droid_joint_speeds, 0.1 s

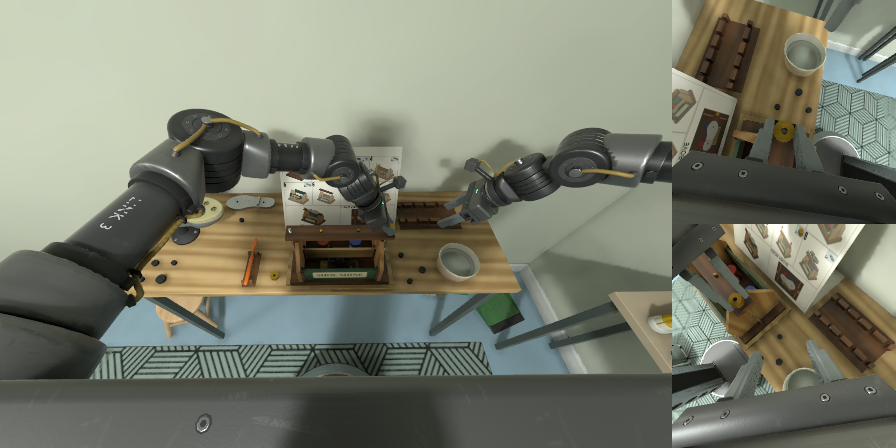R joints 103 57 -125 108 -36 6 -100, 534 -308 1045, 25 43 -87, 87 -50 0, 62. L joints 86 -5 -111 73 -38 8 -98, 529 -159 997, 0 -53 -85, -100 -1 0, 27. Torso joints 863. Base. Camera 123 -1 1555, 60 -1 -80, -1 -100 0

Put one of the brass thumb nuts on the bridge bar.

[0.01, 0.01, 0.00, 0.02, 0.00, -0.01, 0.00, 0.44, 0.00, 0.01, 0.00, 0.02, 0.00, -0.01, 0.01, 0.62, 0.000, 0.000, 0.000, 0.00]
